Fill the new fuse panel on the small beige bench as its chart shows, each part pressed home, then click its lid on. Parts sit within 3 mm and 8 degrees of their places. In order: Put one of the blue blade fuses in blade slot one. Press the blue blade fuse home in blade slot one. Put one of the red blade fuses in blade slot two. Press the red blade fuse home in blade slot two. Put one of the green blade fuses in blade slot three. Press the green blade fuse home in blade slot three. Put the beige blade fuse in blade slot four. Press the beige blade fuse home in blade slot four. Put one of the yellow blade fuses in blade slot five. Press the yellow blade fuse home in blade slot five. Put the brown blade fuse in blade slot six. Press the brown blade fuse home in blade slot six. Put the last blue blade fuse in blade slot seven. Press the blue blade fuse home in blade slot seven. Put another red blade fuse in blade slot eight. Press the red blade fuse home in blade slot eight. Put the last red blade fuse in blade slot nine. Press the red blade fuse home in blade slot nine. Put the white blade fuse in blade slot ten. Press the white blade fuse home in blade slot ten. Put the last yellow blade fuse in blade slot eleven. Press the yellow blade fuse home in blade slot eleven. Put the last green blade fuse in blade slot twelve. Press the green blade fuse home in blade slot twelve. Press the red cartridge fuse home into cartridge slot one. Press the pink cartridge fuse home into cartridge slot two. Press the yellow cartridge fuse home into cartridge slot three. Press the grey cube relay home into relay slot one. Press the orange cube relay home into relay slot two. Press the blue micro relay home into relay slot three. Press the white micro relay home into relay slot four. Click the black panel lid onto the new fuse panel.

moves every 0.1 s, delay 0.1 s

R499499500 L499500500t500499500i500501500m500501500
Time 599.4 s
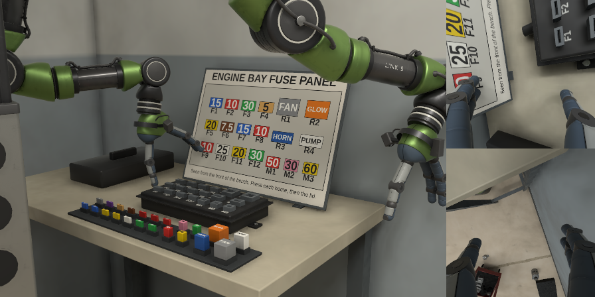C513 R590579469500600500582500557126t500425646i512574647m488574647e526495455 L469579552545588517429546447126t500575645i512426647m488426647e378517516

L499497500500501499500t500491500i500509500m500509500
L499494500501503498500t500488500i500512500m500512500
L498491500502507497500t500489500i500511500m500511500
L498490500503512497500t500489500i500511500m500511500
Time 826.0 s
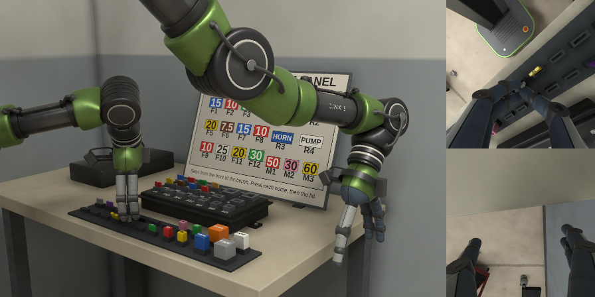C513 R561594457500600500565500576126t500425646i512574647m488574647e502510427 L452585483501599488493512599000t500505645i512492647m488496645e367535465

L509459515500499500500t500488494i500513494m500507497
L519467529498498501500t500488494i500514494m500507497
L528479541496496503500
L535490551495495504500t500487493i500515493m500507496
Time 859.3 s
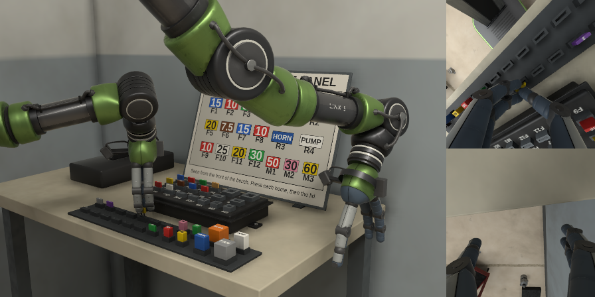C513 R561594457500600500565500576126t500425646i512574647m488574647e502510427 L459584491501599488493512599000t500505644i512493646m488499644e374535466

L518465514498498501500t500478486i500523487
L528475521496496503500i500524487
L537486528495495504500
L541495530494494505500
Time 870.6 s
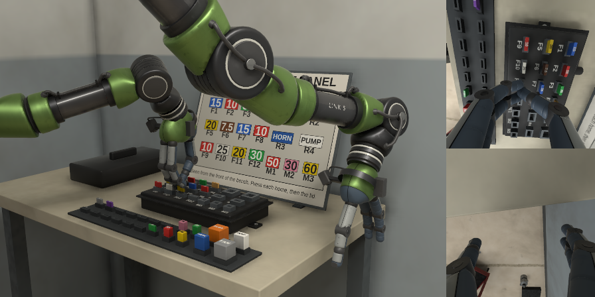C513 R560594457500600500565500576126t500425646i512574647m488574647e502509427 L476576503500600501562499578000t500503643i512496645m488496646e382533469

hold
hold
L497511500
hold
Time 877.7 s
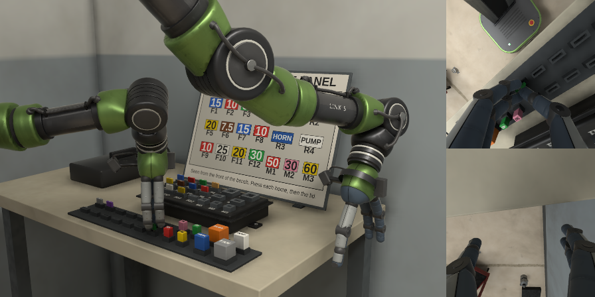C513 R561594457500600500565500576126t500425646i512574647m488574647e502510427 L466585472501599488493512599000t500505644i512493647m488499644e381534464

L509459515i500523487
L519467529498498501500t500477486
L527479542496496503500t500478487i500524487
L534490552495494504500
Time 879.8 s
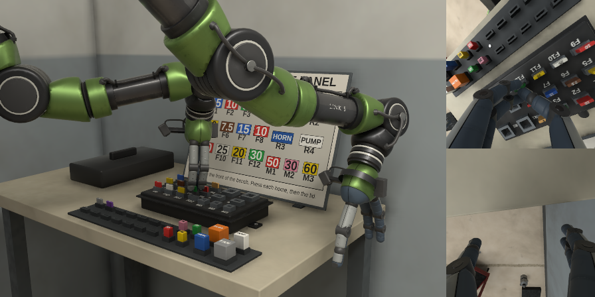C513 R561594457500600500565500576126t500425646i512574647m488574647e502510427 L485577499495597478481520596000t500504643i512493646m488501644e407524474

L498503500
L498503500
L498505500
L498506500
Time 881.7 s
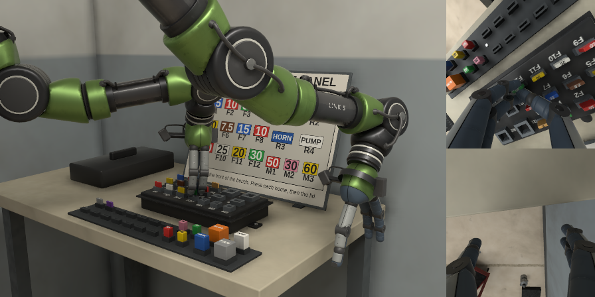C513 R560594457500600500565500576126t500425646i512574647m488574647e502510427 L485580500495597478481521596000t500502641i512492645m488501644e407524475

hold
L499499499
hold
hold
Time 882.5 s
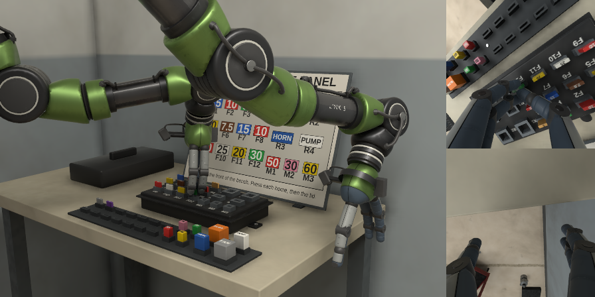C513 R560594457500600500565500576126t500425646i512574647m488574647e502510427 L484579499495597478481520596000t500503642i512491647m488500644e407524474

Lt500503499i500497499m500497499
Lt500503500i500496500m500496500
Lt500507502i500495500m500490502
Lt500508503i500494500m500489503
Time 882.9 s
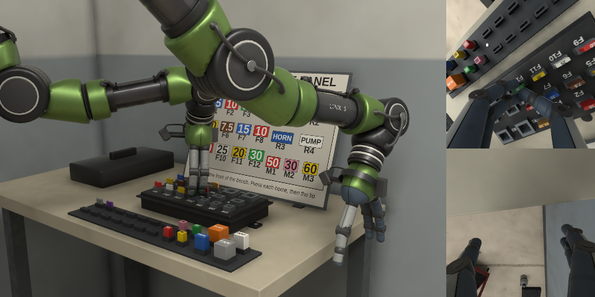C513 R561594457500600500565500576126t500425646i512574647m488574647e502510427 L485580499495597478481520596000t500506641i512488646m488497643e407524474

Lt500509503i500497500m500490502
Lt500508503i500499500m500494501
Li500501500
Lt500502501m500498501
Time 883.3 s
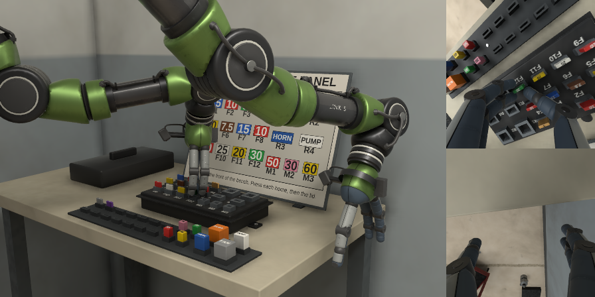C513 R561594457500600500565500576126t500425646i512574647m488574647e502510427 L485580499495597478481520596013t500515645i512484646m488487646e406524474

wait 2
Lt500498500i500501500m500501500
Lt500495498i500503499m500504499
L498497500t500498500i500501500m500502500
L498494500t500496499i500503499m500504499
L498492500500502499500t500502501i500500501m500499500
L499491500501508498500
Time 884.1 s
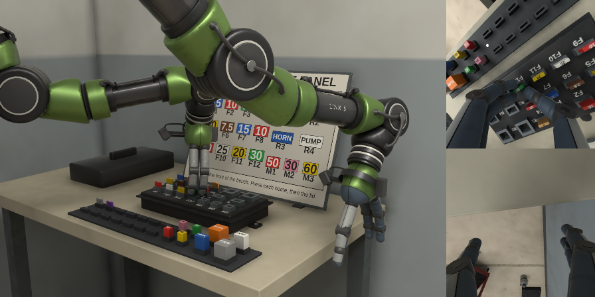C513 R561594457500600500565500576126t500425646i512574647m488574647e502510427 L485579499495597478481520596008t500512645i512487646m488488646e406525474

L498492499503514498500
L498493499504518497500
L497495498505520497500
L497496498505522496500
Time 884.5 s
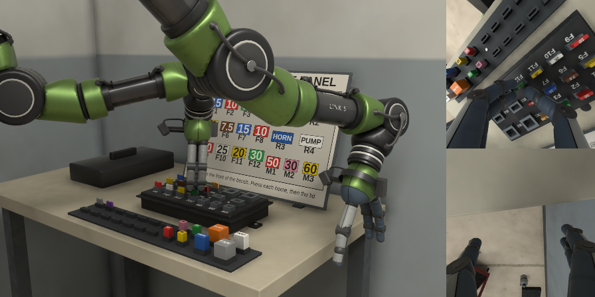C513 R561594457500600500565500576126t500425646i512574647m488574647e502510427 L484576499494598482497518598011t500515645i512486647m488486646e403526473

L497497497505523496500
L497497498505524496500
L497497498505524496500
L497497498505524495500
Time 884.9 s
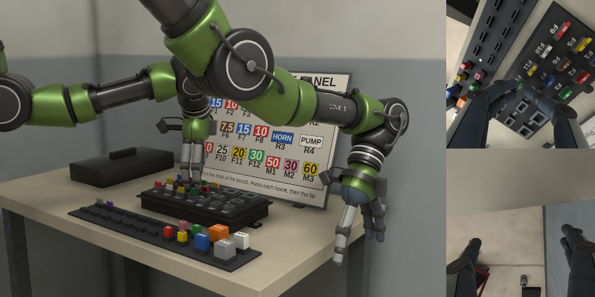C513 R561594457500600500565500576126t500425646i512574647m488574647e502510427 L484575499494599488520512597012t500515645i512486647m488486646e399528471

L497497498505523496500
L497497498505522496500
L497497498505521496500
L497497498504519496500
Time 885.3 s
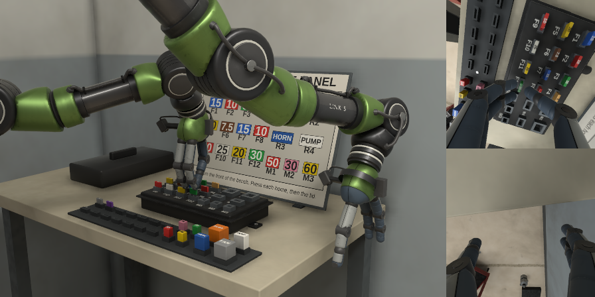C513 R561594457500600500565500576126t500425646i512574647m488574647e502510427 L484575498497600496546505589012t500515645i512486647m488486646e393531470

L497498498503515497500
L498498499502509498500
hold
hold
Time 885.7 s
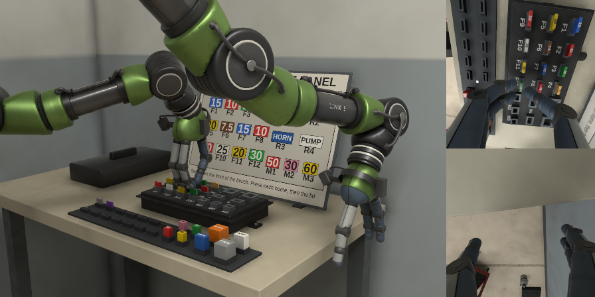C513 R560594457500600500565500576126t500425646i512574647m488574647e502510427 L483574498500600500562500578012t500515645i512486647m488486646e388532469

hold
hold
L498500499t500495500i500506500m500504500
L498501499
L498503499t500495500i500506500m500504500
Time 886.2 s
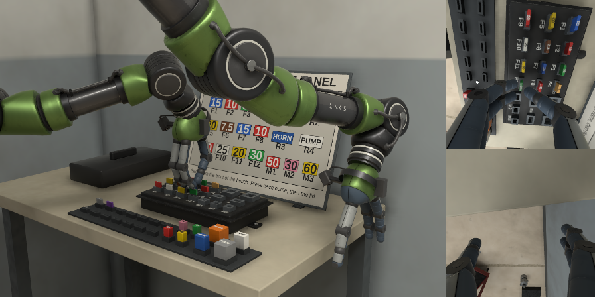C513 R561594457500600500565500576126t500425646i512574647m488574647e502510427 L483574498500600500562500578006t500512646i512489647m488489646e388532469

L498504500t500495500i500506499m500505500
L498504500t500495500
L498503500i500504500m500505500
L498503500t500497499i500502499m500502499
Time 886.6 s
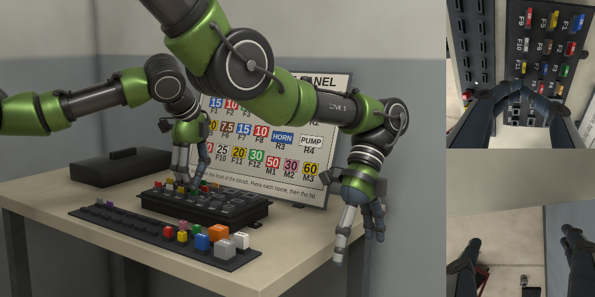C513 R561594457500600500565500576126t500425646i512574647m488574647e502510427 L483575498500600500562500578000t500506646i512495646m488493646e388532469

L498504500t500490495i500508497m500508497
L498505500t500481489i500516492m500514493
L498506500t500476485i500521489m500519490
L498507499m500517491
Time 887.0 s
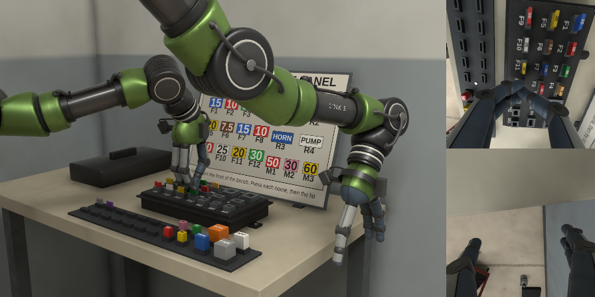C513 R560594457500600500565500576126t500425646i512574647m488574647e502510427 L483576498500600501562499578000t500503644i512496646m488496645e388532469

L498508500
L498509500
hold
L498509500
hold
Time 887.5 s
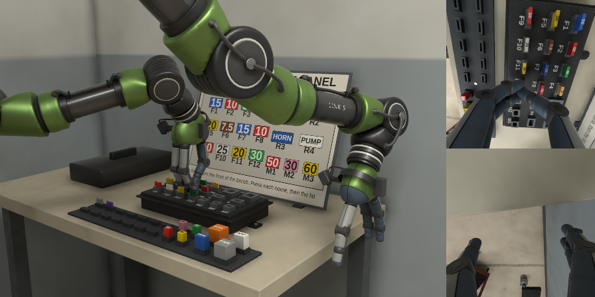C513 R560594457500600500565500576126t500425646i512574647m488574647e503509427 L483576498501600501562499578000t500503644i512496646m488496645e388532469

hold
L498510500
L498511500
L498512500
L498513500
L497513500
L497512499
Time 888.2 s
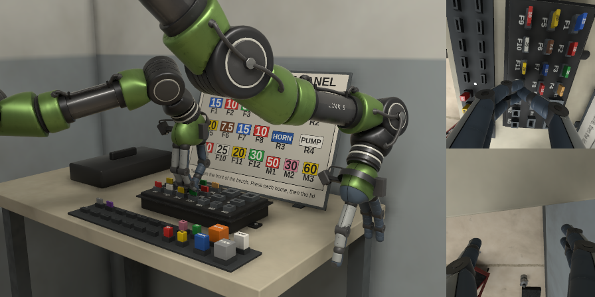C513 R560594457500600500565500576126t500425646i512574647m488574647e503509427 L483577498501600501562499578000t500503644i512496646m488496645e388532469

L497513499
hold
L497514499
hold
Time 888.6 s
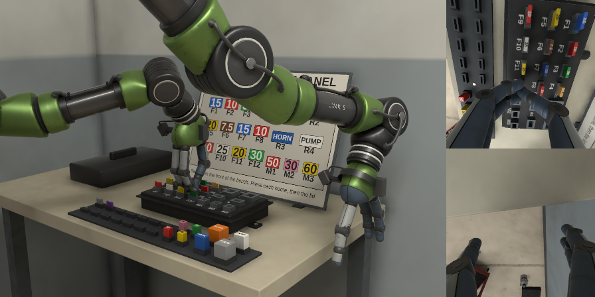C513 R560594457500600500565500576126t500425646i512574647m488574647e503509427 L483577498501600501562499578000t500503644i512496646m488496645e387532469

hold
L497510499
L498506499
L498502499
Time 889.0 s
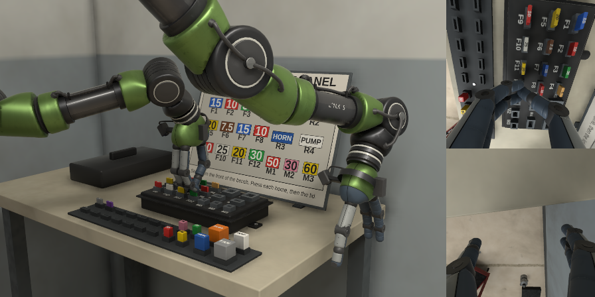C513 R560594457500600500565500576126t500425646i512574647m488574647e503509427 L483577498501600501562499578000t500503644i512497646m488496645e388532469

L499498499
L498494499
L498491499t500478486i500519490
L498490499t500485491i500512493m500510494
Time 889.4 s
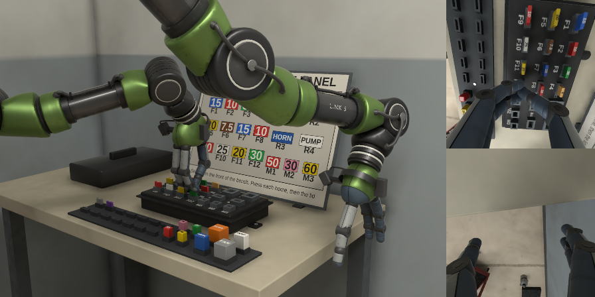C513 R561594457500600500565500576126t500425646i512574647m488574647e502510427 L483577498500600500562500578000t500503644i512497646m488496645e388532469

L499490499t500500498i500500498m500499499
L498495499t500513503i500489501m500490502
L499498500t500513503i500489501m500490502
Li500491502
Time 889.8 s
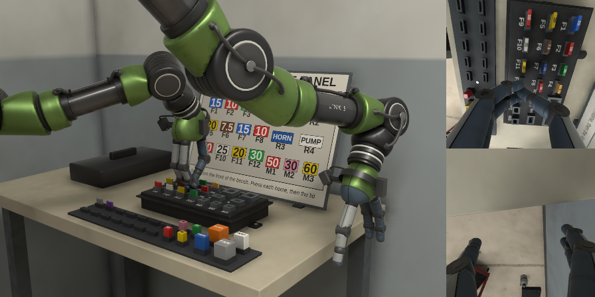C513 R560594457500600500565500576126t500425646i512574647m488574647e502510427 L483574498500600500562500578000t500507643i512494645m488493645e388532469

hold
hold
hold
hold
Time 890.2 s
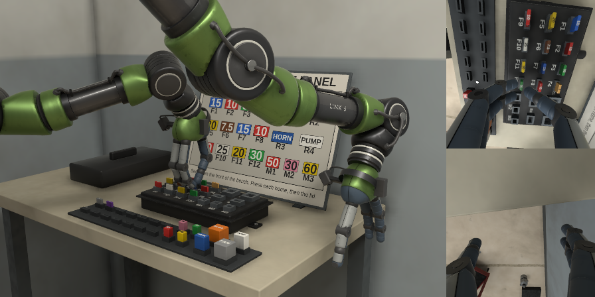C513 R561594457500600500565500576126t500425646i512574647m488574647e502510427 L483574498500600500562500578010t500514645i512487647m488487647e388532469

L497498494
L495497487500499500500
L492497475498495500500
L489498464495489500500t500503500i500497500m500497500
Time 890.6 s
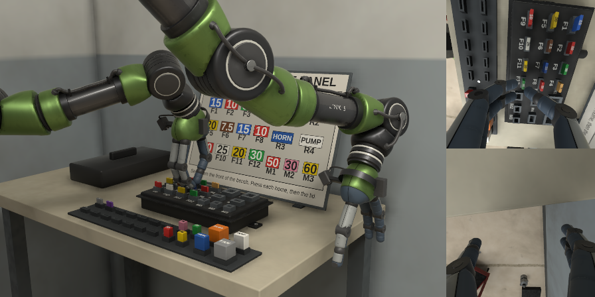C513 R561594457500600500565500576126t500425646i512574647m488574647e502510427 L483573495500600500562500579010t500514645i512487647m488487647e387532468

L487499455493484499500
L485499451492481499500
L485501449491479499500
L485504451490478500500
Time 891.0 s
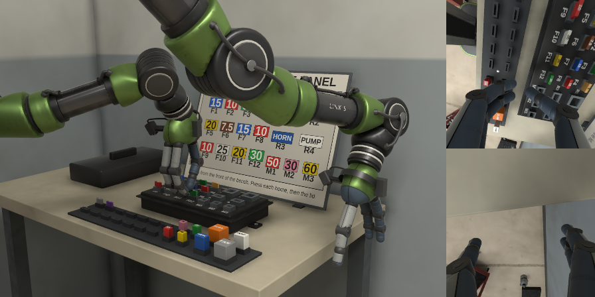C513 R561594457500600500565500576126t500425646i512574647m488574647e502510427 L479573480502600493547505588016t500517645i512484647m488484647e384533465

L487511457490478500500
L490517466490478500500
L493521479491480500500
L495520489492482500500
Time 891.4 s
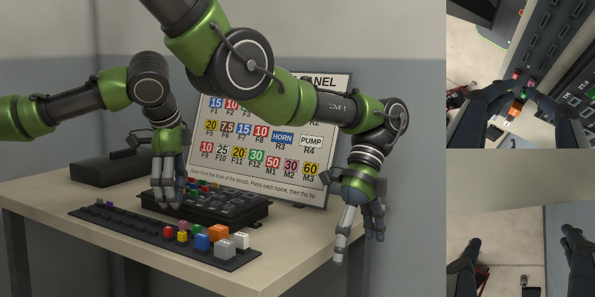C513 R561594457500600500565500576126t500425646i512574647m488574647e502510427 L475577466506598483523516596016t500517645i512484647m488484647e383533463

L497515496495488500500
L498510499
hold
hold
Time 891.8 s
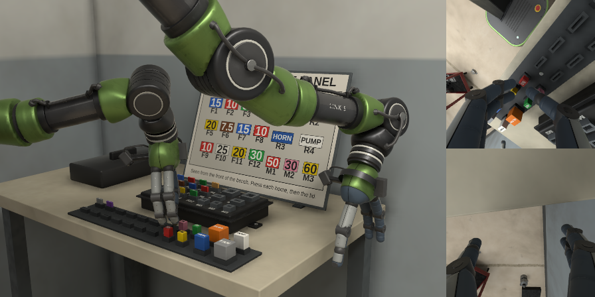C513 R561594457500600500565500576126t500425646i512574647m488574647e502510427 L475582464508597478510521597016t500517645i512484647m488484647e383533463

hold
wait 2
L499503500
L499506500
L499509500
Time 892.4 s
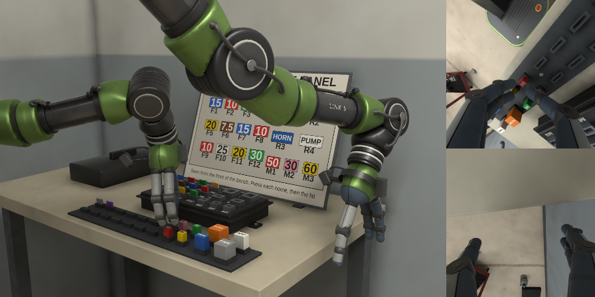C513 R561594457500600500565500576126t500425646i512574647m488574647e502510427 L475583465508597478510521597016t500517645i512484647m488484647e383534463

L498510500
L498509500
hold
L499503500
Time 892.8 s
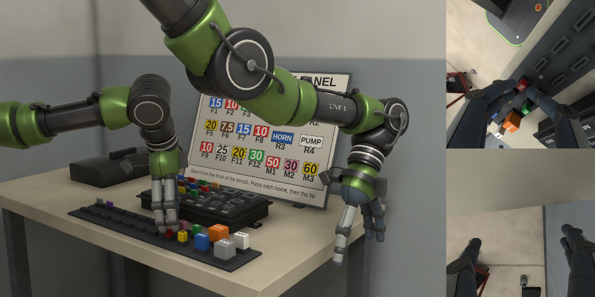C513 R561594457500600500565500576126t500425646i512574647m488574647e502510427 L475586465508597478510521597016t500517645i512484647m488484647e382534463

hold
hold
Lt500496500i500505500m500504500
Lt500495500m500505500
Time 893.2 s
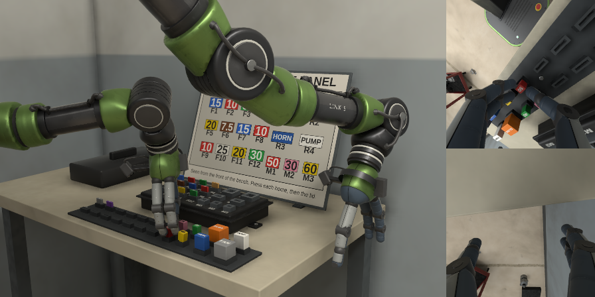C513 R561594457500600500565500576126t500425646i512574647m488574647e502510427 L475587465508597478510521597016t500517645i512484647m488484647e382534463

Li500506500m500505500
Lt500495500i500506500m500505500
Lt500499500i500501500m500505500
Lm500505500
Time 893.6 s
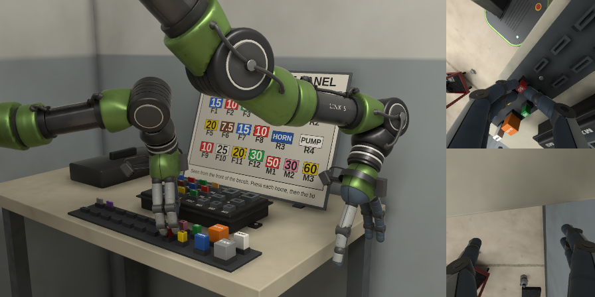C513 R561594457500600500565500576126t500425646i512574647m488574647e502510427 L475587465508597478510521597007t500513646i512489647m488489647e382534463

Lt500501500m500506500
Lt500491496i500510496m500505497
Lt500475487i500522490m500516491
Lt500464475i500532482m500525483
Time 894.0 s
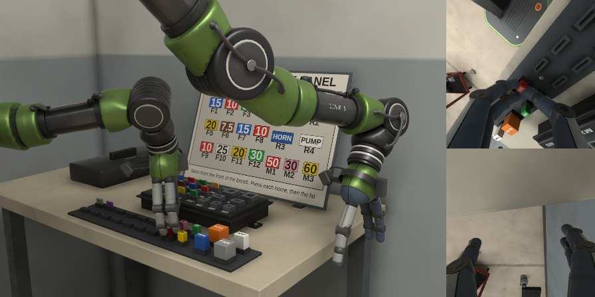C513 R561594457500600500565500576126t500425646i512574647m488574647e502510427 L475587465508597478510521597002t500511645i512489647m488496645e382534463

Lt500464473i500535479m500524484
Lt500468476i500537477m500519487
Lt500469478m500517489
Lm500516489
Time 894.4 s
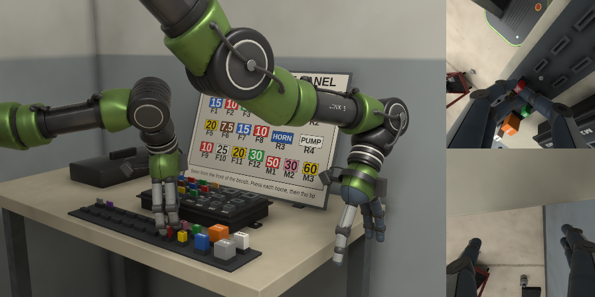C513 R561594457500600500565500576126t500425646i512574647m488574647e502510427 L475587465508597478510521597000t500507642i512488647m488505640e382534463

hold
hold
L499488500
L499476501
L502463506
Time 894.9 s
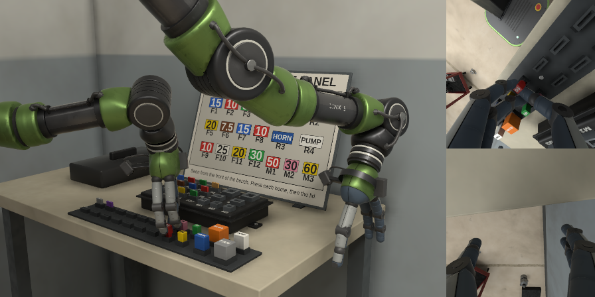C513 R561594457500600500565500576126t500425646i512574647m488574647e502510427 L475585465508597478510521597000t500507643i512488647m488505640e382534463

L507458514i500538476
L515465529498500501500
L523477543496500502500
L529489554494500503500
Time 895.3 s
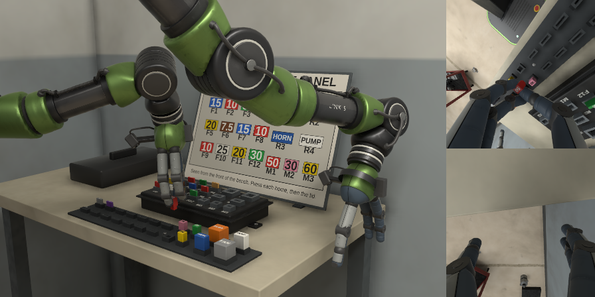C513 R560594457500600500565500576126t500425646i512574647m488574647e502510427 L479572473507597476510523597000t500507643i512488647m488505640e389532465

L532496557493500503500
L528504551493500502500t500470479i500538475
L521509540494500502500
L511511524
